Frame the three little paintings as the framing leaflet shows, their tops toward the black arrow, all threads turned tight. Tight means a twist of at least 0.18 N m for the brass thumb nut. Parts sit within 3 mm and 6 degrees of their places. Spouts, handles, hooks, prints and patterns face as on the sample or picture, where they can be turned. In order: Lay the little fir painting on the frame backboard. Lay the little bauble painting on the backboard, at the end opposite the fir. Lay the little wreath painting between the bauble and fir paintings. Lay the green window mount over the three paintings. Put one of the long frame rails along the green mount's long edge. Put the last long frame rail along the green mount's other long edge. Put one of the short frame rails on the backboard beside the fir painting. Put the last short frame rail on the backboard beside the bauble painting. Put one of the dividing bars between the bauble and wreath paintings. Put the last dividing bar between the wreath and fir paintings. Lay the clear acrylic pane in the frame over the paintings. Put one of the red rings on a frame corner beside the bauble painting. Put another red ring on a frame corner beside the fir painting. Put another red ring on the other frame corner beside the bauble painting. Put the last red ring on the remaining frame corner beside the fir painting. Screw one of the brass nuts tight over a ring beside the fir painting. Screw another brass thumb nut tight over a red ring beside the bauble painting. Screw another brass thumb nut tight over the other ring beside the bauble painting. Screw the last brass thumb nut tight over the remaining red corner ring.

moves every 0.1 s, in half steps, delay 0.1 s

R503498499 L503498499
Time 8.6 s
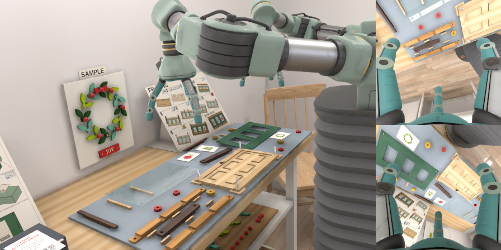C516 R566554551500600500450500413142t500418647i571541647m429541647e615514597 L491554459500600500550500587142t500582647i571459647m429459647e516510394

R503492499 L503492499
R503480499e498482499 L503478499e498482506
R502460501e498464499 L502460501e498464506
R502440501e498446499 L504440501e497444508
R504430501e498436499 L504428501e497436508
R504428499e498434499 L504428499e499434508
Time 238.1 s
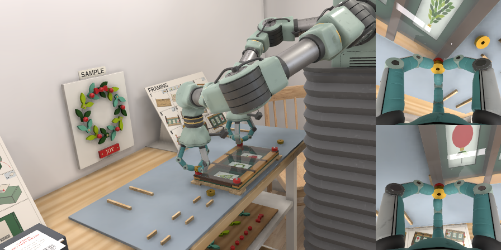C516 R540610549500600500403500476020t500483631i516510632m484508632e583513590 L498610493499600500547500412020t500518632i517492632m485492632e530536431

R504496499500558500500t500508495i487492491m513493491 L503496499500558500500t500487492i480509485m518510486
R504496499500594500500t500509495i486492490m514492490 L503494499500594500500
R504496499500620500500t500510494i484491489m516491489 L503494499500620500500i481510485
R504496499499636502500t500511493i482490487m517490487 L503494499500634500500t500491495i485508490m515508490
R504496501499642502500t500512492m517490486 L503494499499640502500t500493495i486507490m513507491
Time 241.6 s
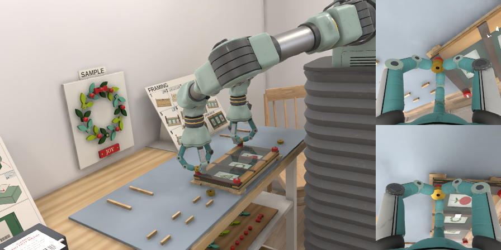C516 R541610548501600500542500409020t500483632i516506632m484511632e589532596 L499610492500600500571500571020t500517632i516489632m485496632e525522433

R502498501500500500500 L502498501500500500500
hold
Rt500510494i479504488m513480485 Li488519486
hold
hold
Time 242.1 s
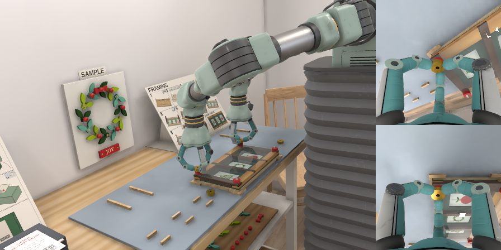C516 R541610549501600500539500408020t500483632i515507632m483510633e589533596 L499610492500600500570500571020t500517632i517489633m485496632e525522433

hold
R501496498500510500500i481503489 L502496501500510500500
R501496498499516502500 L502496501500516500500
R501496498499516502500 L502496501500516500500
hold
L504498501500506500500t500489493i487520485m515502490
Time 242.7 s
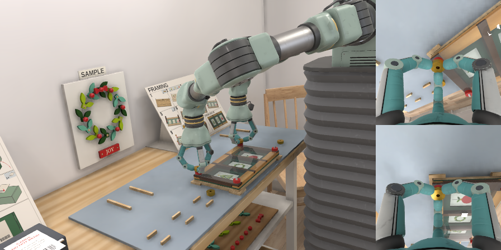C516 R541610549501600501535500406019t500483631i515507632m483509633e589533596 L499610492500600500574500568020t500518632i516489633m489489632e525522433

Lt500488492m510507492
hold
Lm509508493
Rt500505497i491501495m509492493 Lt500493496i492509493m505504497
Rt500500501i499500500m501500500 Lt500499500i499500500m501500500
Rt500498500i501501500m499500500 Lt500501500i501499500m499499500
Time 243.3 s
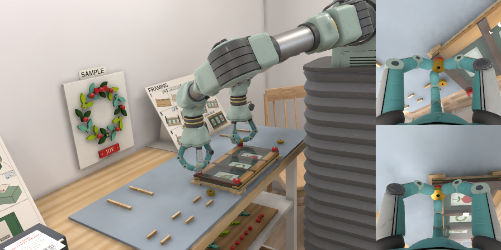C516 R541610549501600501534500406019t500483631i515506632m483510633e589533596 L498610492500600500575500566020t500519632i516490632m492486631e525521433

Rt500497500i502502500m497500500 Lt500503500i503499500m498498500
R502498501500502500500t500496500i503503500m496501500 Lt500504500i504499500m497498500
Rt500494500i506505500m494503500 Lt500507500i507498500m490497501
Rt500494500i505505500m497502500 Lt500504500m489500501
Li503499500m491502501
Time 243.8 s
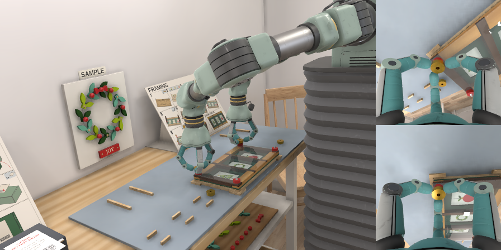C516 R541610548500600500532500405029t500478632i519509632m479512633e589533596 L499610492500600500575500566029t500524633i520487633m488484631e525522433

Lm495503501
Rt500499501 Lm497502501
R503492499 L502490501
R504480499 L502478501
R506472500500494500500 L503472499500492500500
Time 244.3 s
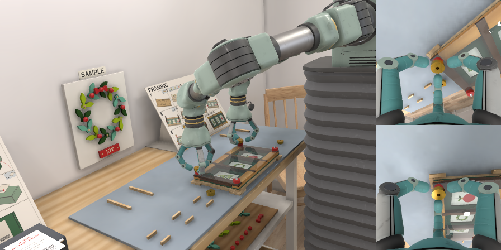C516 R541610548501600500532500405036t500474633i523513632m477513633e589533596 L499610492500600500575500566036t500526633i523486633m478487632e525521433

R511472504500480500500 L504474495500480500500
R519482507500460500500 L506482489500460500500
R528490510498436499500 L508488484500436500500
R537496511498418499500 L511494481500418500500
R542498513498406499500 L512496479500406500500
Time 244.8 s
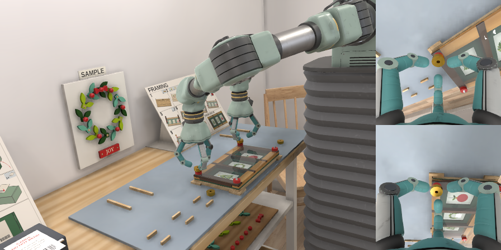C516 R543606549500600500548500412036t500474633i523513632m477513633e589529599 L499606491500600500563500578036t500526633i523486633m478487633e525520431

R544500513500402500500 L512498479500402500500
R543500515500400500500 L510496476500400500500
R543500515500400500500 L512498477500400500500
R542500515500400500500 L510496476500400500500
R544500513500400500500 L512498477500400500500
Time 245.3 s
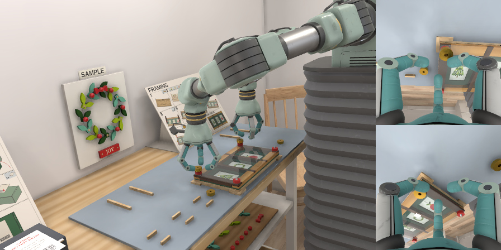C516 R551607552500600500592500462036t500474633i523513632m477513633e591524605 L501606487500600500500500600036t500526633i523486633m478487633e528521426

R544500513500400500500 L510496476500400500500
R544500513500398500500 L510496476500400500500
R544500513498398499500 L510498476500400500500
R543500515500400500500 L512498479500400500500
R543500515500400500500 L512500479500400500500
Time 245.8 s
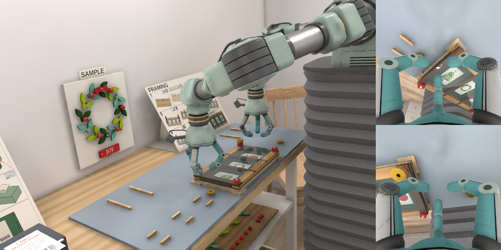C516 R559607554500600500595500531036t500474633i523513632m477513633e592519609 L502606482500600500436500577036t500526633i523486633m478487633e531522422

R543500515500400500500 L510500478500400500500
R544500513501398498500 L510502476500400500500e508496488
R542500513500400500500 L510504476500400500500
R544500513500400500500 L512502477500400500500
R543500515500400500500 L512502479500400500500
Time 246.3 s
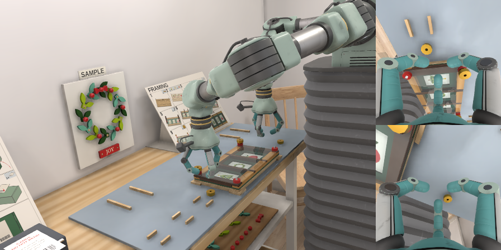C516 R567608557501600500553500585036t500474633i523513632m477513633e593513611 L504607477500600500402500518036t500526633i523486633m478487633e534521418

R543500515500398500500 L512502479500400500500
R543500515500398500500 L510502476500402500500
R544500513500400500500 L510502476500404500500
R542500513501402498500 L509502480500416500500
R542500513501406498500 L509502486500434500500
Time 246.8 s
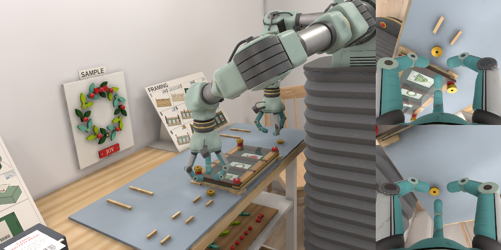C516 R575608560500600500485500599036t500474633i523513632m477513633e594506612 L506608472500600500413500451036t500526633i523486633m478487633e536521415

R536500513500418500500 L505500491500456500500
R528500510500434500500e506494508 L506498496
R519498507500456500500e508504513
R511498504
hold
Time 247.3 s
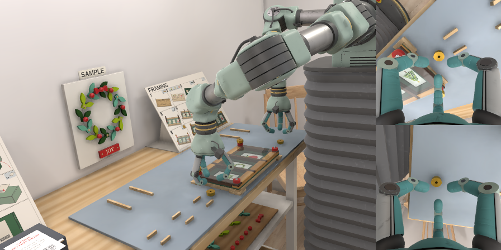C516 R581609562500600500436500577036t500474633i523513632m477513633e594503613 L507609470500600500432500427036t500526633i523486633m478487633e538520414

hold
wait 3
L502498501
R503500499
hold
hold
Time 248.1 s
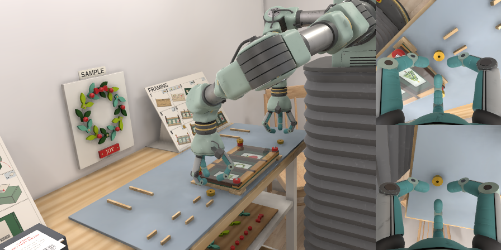C516 R582609562500600500433500574036t500474633i523513632m477513633e595503613 L507609470500600500432500427036t500526633i523486633m478487633e538520414

hold
R504516501 L503514499498490499500
R506534500499500502500 L503528499497482501500
R508548501e504556508 L503542499497480501500e495516509
R506550500e510566514 L500544500499482502500e490518516
R506544502 L502542501
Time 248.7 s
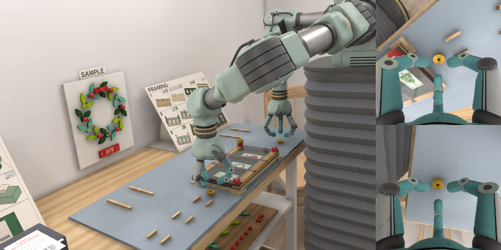C516 R582613562500600500433500574036t500474633i523513632m477513633e595507613 L507613470500600500438500422036t500526633i523486633m478487633e537522415

R504538501 L502536501500494500500
R502524501 L503524499
hold
hold
L504498501
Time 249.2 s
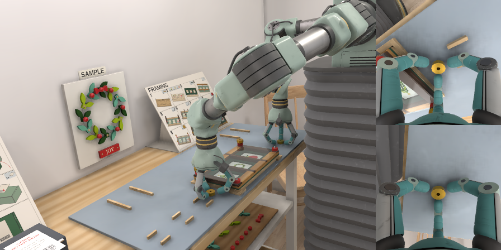C516 R582620562500600500433500574036t500474633i523513632m477513633e596516614 L506620470500600500441500419036t500526633i523486633m478487633e536525417

R504498501t500505500i496499501m504498500 Lt500496500i496503500m503502500
Rt500506500i496498501m505498500 Lt500495500m504503500
Ri496498500m505498500 Li496503500m504503500
Rt500504500i495497500m505497500 Lt500497500i495503500m504503500
Rt500503500i495497500m504497500 Lt500497500i495503500m504503500
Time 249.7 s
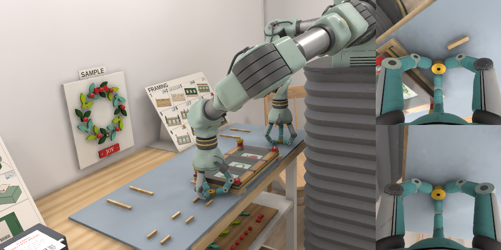C516 R582621562500600500433500574026t500479633i519511633m482511633e596516614 L506620470500600500441500419027t500521633i519489633m481489633e536525417

Rt500503500i496498500 Lt500497500m504502500
Rt500500499i498499498m502499498 Lt500501499i499500499m501500499
Rt500502497i496498496m505497496 Lt500499498i497502497m503502497
Ri495497496m506497496 Lt500497498i494503496m506503496
Lm505503497
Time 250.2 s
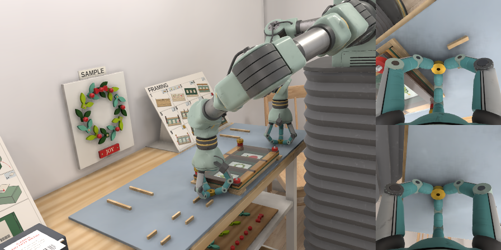C516 R582621562500600500433500574021t500481632i516509632m484509632e596516614 L506620470500600500441500419022t500520632i516491632m484491632e536525417

R503496499 L502494501m505503498
R503482499i496498498 L502482501
R503464499 L502464501
R502442501 L502444501
R504428501 L503432499
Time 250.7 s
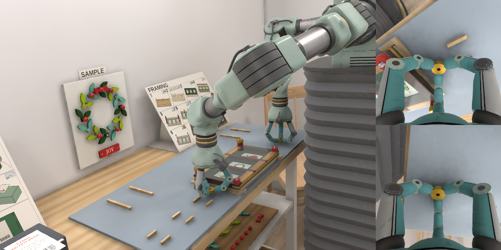C516 R582618562500600500433500574021t500481632i516509632m485509632e596515614 L506617470500600500441500419021t500520632i515491632m484492632e536524416

R504430501 L504432499
R504442501 L504444499
R503462499 L504464501
L502480501
hold
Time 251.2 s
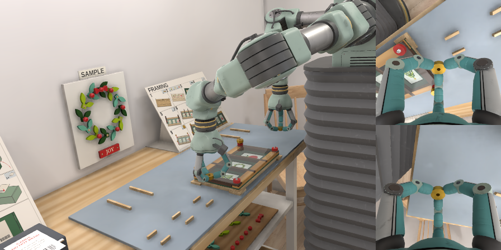C516 R582606562500600500433500574021t500481632i516509632m485509632e597505616 L506607470500600500441500419021t500520632i515491632m484492632e538520413

hold
hold
L511496510
L520496522
L530496536
L535494544
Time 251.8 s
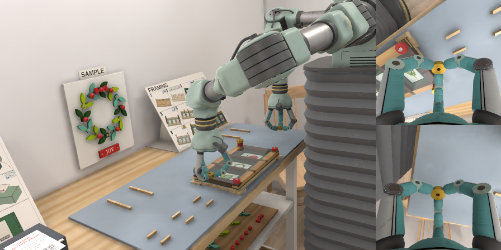C516 R582606562500600500433500574021t500481632i516509632m485509632e597504616 L507606471500600500441500419021t500520632i515491632m484492632e537520414

L535494544
L530494536
Lt500497498i496503498m506503496
L511496510
hold
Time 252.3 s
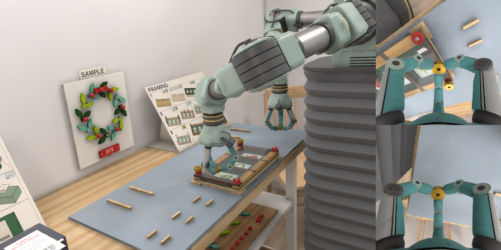C516 R582606562500600500433500574021t500481632i516509632m485509632e597504616 L513606479500600499441500419021t500520632i515492632m484492632e535522417

hold
hold
R504498501
Ri496497497m504497497 B499505500
B497514500
B495525500
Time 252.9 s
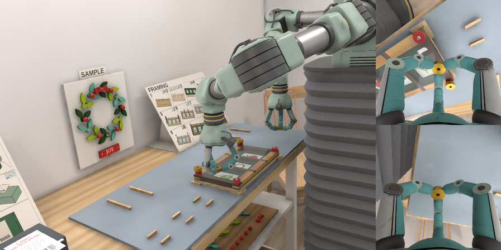C516 R582606562500600500433500574021t500481632i516509632m485508632e596504615 L513606479500600499441500419021t500519632i516492632m485492632e535522417

R499496491500500500500 B493535500
B491544500
Lm504503498 B489551500
B488556500
R502498501 B487560500
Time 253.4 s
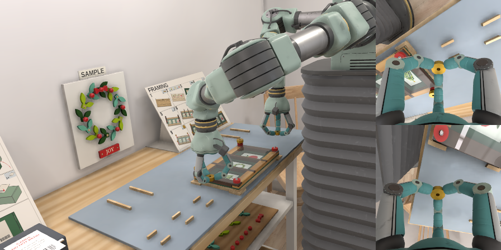C516 R574606545500600500433500574021t500480632i516508632m485508632e589504599 L505606462500600499441500419021t500519632i516492632m485492632e527522400

B487561500
B487561500
B488558500
B489554500
B490548500
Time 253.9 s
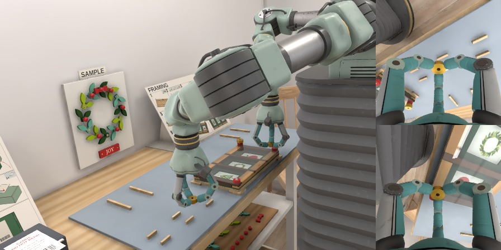C516 R561606517500600500433500574021t500480632i516508632m485508632e576504571 L492606434500600500441500419021t500519632i516492632m484492632e514522372

B492540500
B494531500
B496520500
B498510500
hold
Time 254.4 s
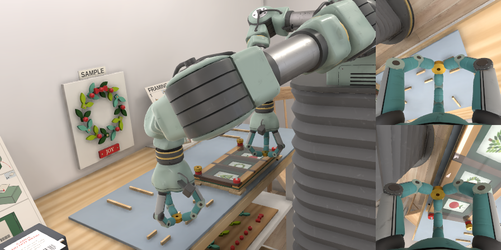C516 R553606500500600500433500574021t500480632i516508632m485508632e568504554 L484606417500600500441500419021t500520632i516492632m484492632e506522355

hold
hold
hold
hold
R506498506500488500500 L512498513
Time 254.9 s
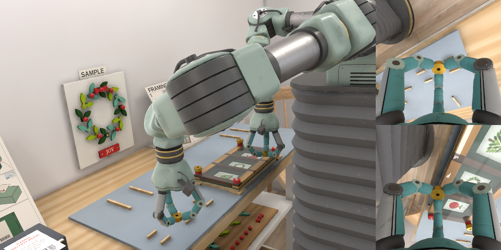C516 R553606500500600500433500574021t500480632i516508632m485508632e568504553 L484606417500600499441499419021t500519632i516492632m484492632e506522354

R512498521500476500500 L528496535500498500500
R522498541500454500500 L550496568500494500500
R529498557500438500500e532486537 L567496593500492500500i495501498m505503497
R533498569500420500500e548496555 L580496611500490500500
R536498574500410500500i497498499e566512572 L589498620500490500500
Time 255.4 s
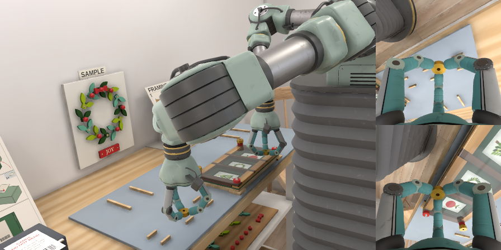C516 R555606504500600500420500559021t500480632i516508632m485508632e570501556 L490606425500600500443500418021t500519632i516492632m484492632e503526359

R537498576502404501500e574516574 L594498626500488500500
R537498576502404501500e579520572 L595498629502488501500
R536500572502408501500e574514562 L595498629502488501500
R534500567502418501500e562500547 L594496626502490501500
R526500552500434500500i496497497m503497498e543488530 L589498620500490500500
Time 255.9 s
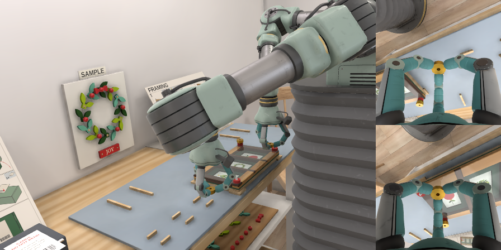C516 R562606520500600500400500500021t500480632i517508632m485508632e584504570 L508606450500600500450500413021t500519632i515491633m484492632e495538381

R520498539500452500500e524480515 L582498609500490500500t500497499i495503497
R514496522501472498500e514486509 L567498587500492500500
Re504494501 L550496564502494501500
L528496535
L514498515
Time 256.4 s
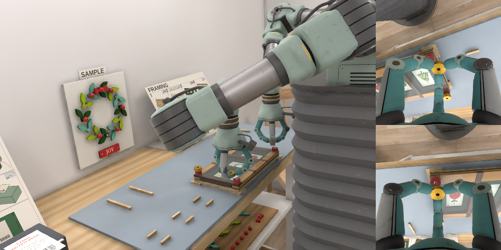C516 R566607528500600500405500467021t500480632i516508632m484507632e591502575 L523606471500600500455500410021t500520632i516492632m484492632e493546407

L505498504
R501498498
hold
hold
hold
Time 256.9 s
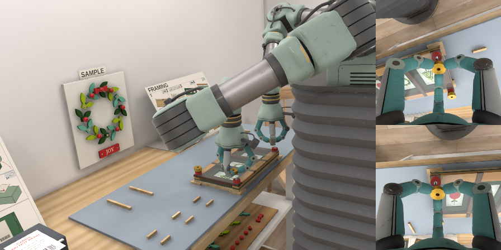C516 R566607527500600500405500467021t500480632i516508632m484507632e590502574 L524606473500600501456500410021t500520632i516492632m484492632e493547410

R509508499499498502500 L508504494498500499500
R515516499 L516510491
R517516500 L516510491
R511510498
R504508499 L505506498
R503510499 L503510499
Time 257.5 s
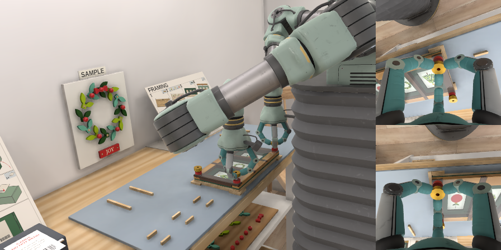C516 R567609527500600500406499466021t500480632i516508632m484507632e591504575 L526608472500600500456500410021t500520632i516492632m484492632e494548410

hold
hold
Lt500499499i497502498m504502497
hold
hold
R502500501500528500500t500505498i494497497m506497497e516526510 L503498499500530500500t500497498i495503497m506504496
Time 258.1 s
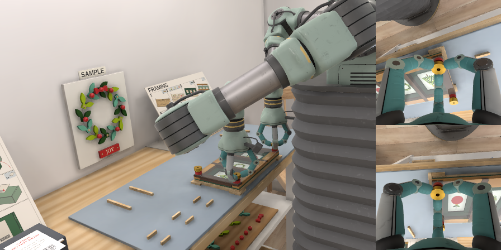C516 R567610527500600500406499466021t500480632i516508631m485507631e591505575 L526609472500600500456500410021t500520632i515492632m484491632e494549410

R502500501500560500500t500506497i493496496m507496496e533544520 L503498499500562500500m507504496
R502502501500600500500 L501498498500600500500t500496499
R504500501500624500500 L501498498500624500500i494504497m508504496
R504500501500638500500 L501498498500640500500i495503497m507503496
R504500501500644500500 L501498498500646500500t500497498
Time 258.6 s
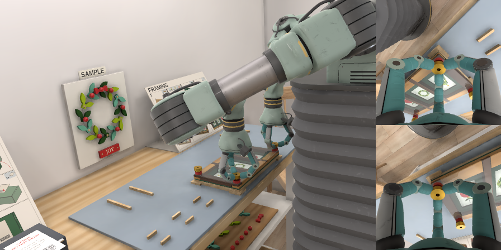C516 R568610528500600500402500518020t500481631i516507631m485507631e596512578 L526609472500600500416500445020t500519632i515492632m484492632e492544411

R504500501500646500500 L501498498500648500500i495504497
R504500501500646500500 L501498498501648498500t500496497i494504496m508504495e482444528
R504500501500646500500e532554505 L501498498501648498500t500495498i493505496m509504495
R504500499500648500500 L501498498501648498500i492505495
R504500499499648502500 L501498498500648500500t500495498
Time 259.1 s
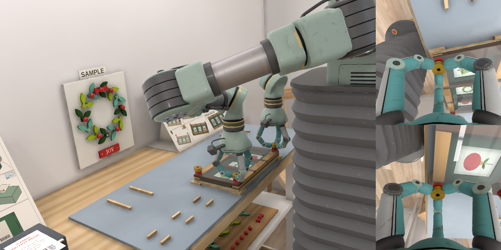C516 R568610528500600500461500592020t500481631i516507631m485507631e604524581 L526609472500600500410500543020t500519631i515492632m484492632e488533416

R503500499499648502500 L500498500500648500500
R503500499500646500500 L502498501500648500500e493442538
R503500499500646500500 L502498501500648500500
R503500499500646500500 L502498501500648500500
R503500497500648500500 L502498501501648498500
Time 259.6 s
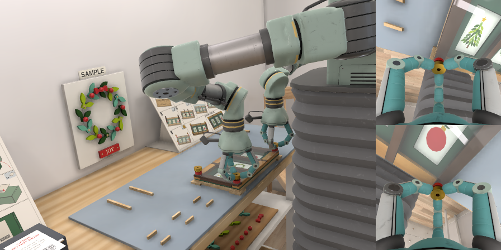C516 R569610527500600500557500582020t500481631i516507631m485507631e611534581 L526609472500600500491500600020t500519632i515492632m484492632e486522422

R501500496500648500500 L502498501501648498500
R501500498500648500500 L502498501501648498500
R501500498500646500500 L503498499500648500500e504462531
R501500498500646500500e515538486 L503498499500648500500e502482518
R501500498500646500500t500505498i492497496e510526491 L503498499500648500500e501494509
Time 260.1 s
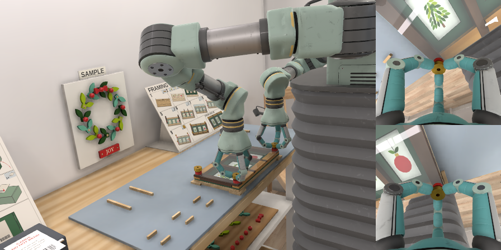C516 R568611527500600500600500495020t500481631i516507631m485507631e616545578 L526609472500600500581500559020t500519632i515492632m484492632e486511429

R501500498500648500500e502512494 L503500499500648500500e501500504
R501500498500648500500e499504497 L503498499500648500500e501502503
R499500497500646500500e496502499 L503498499500648500500e501502503
R498502499498646499500e498502499 L503500499500648500500e500504500
R500502500498646499500e498502499 L503500499500648500500e501498504
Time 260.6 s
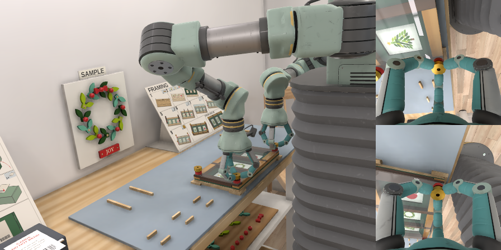C516 R568611527500600500549500413020t500481631i516508631m485507631e617548577 L526609472500600500592500462020t500519632i515492632m484492632e487510430

R500500500500648500500e500502500 L503498499500648500500e501500503
R500500500500644500500e501502498 L503498499500646500500e501498504
R500500500500624500500e501504498 L503498499500626500500
R500502500500594500500t500504498i494497497m505497498 L503500499500596500500t500496498i494504497m507503496
R500502500500534500500t500501499i498499499m502499499 L503500499500534500500t500499499i498501499m503501499
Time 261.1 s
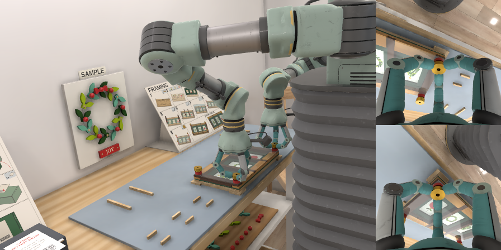C516 R568611527500600500458500409020t500481631i516508631m485507631e617548577 L526609472500600500520500402020t500519632i515492632m484492632e487510431

R500500500500474500500t500499500i501500500m499500500 L503498499498474499500t500501500i501500500m499500500
R501500498500418500500t500498500i502501500m498501500 L501500498500416500500t500502500i502499500m498499500
R503500499500384500500t500498500i502501500m498501500 L501500498500384500500t500503500i503498500m498499500
R502498501500366500500e478446515 L501500496500366500500i502498500
R502496501500360500500t500499500 L501498498500360500500t500501500
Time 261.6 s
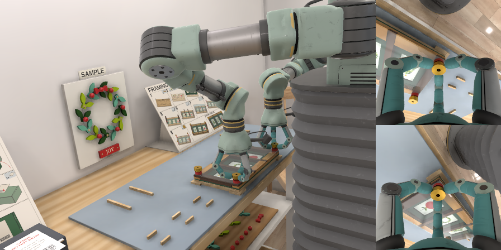C516 R567611527500600500488500401025t500478631i519509632m483508631e615546578 L526610472500600499549499413026t500522632i518491632m481490632e486512429

R502496501500358500500 L501498498500358500500
R503496499500358500500t500501500 L501498498499358502500i501499500m499499500
R503496499502358501500t500501500 L501498498499358502500
R503496499502358501500i499499499e466442505 L501498498499358502500i501499500
R503498499500358500500 L503498499499358502500t500500501m500499500
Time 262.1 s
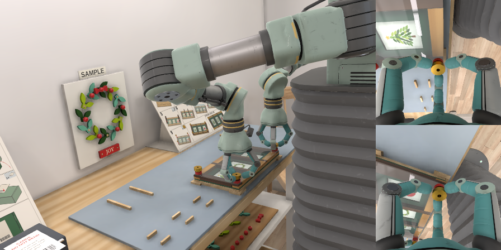C516 R568611527500600500576500435026t500478631i519509632m483508631e610535580 L526610472500600499600499493028t500522632i519490632m480490633e486523421

R503496499500358500500i499500500 L503498499501358503500
R502496501500358500500 L503498499501358503500
R503496499500358500500 L503498499502358501500
R503496499500358500500e459440490 L503498499500358500500
R503496499502358501500 L501498498500358500500
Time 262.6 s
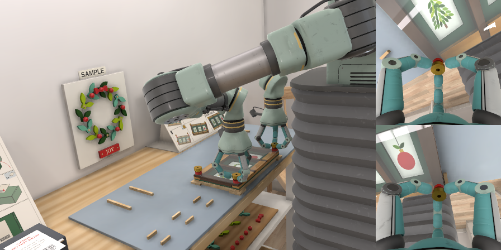C516 R568611527500600500596500528026t500479631i519509631m482508632e604524581 L526610472500600500561500580029t500522633i519489632m481489633e488534415

R502496501502358501500 L501498498499358502500
R502496501502358501500 L501498498499358502500
R502498501500358500500m502501499e471460486 L503498499499358502500
R502498501500358500500e484478492 L503498499500358500500e519542488
R502498501500358500500e494490498 L503498499500358500500e513526494
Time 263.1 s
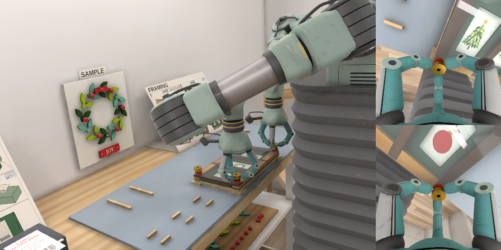C516 R568610527500600500529500596026t500479631i518509632m482509632e596512578 L526610472500600500467501594029t500522633i519489632m481489633e492544411

R502496501500358500500e500500500 L502500501499358502500e505514498
R503496499500358500500e498498499 L502498501499358502500e501502503
R503496499502358501500e500500500 L502498501499358502500e499498504
R503498499502358501500m501499500e496498499 L503498499499358502500e499500502
R503498499502358501500m499500500e498500499 L503498499500358500500e499500502
